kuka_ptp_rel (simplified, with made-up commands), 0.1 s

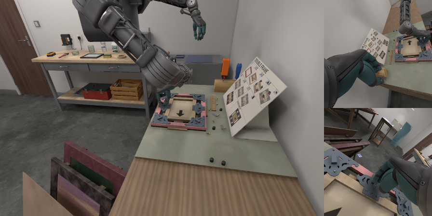R joints 49 17 -100 93 88 -79 -104, 209 2 892, -4 1 -100, -100 0 4, 7, tips 16 34 124, 24 56 126, 7 56 125, -10 43 56. L joints 47 107 -60 122 123 -47 -52, 383 400 1193, 0 0 -100, -58 81 0, 24, tips 15 -27 125, 23 -65 126, 6 -66 126, -10 -40 66. Torso joints 548. Base. Camera 399 -859 1392, -19 83 -52, 98 20 -5

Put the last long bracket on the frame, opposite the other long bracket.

R: GRIP(8.3)
R: SET_thumb({thumb_x -0.4, thumb_y -4.6, thumb_z 1.0})
R: SET_index({index_x 0.4, index_y 2.6, index_z 0.6})
R: SET_middle({middle_x 0.4, middle_y 3.1, middle_z 1.0})
L: PTP_REL {A1 -1.25, A2 -2.38, A3 0.87, A4 0.82, A5 -3.78, A6 1.16, A7 3.91}
L: GRIP(13.5)
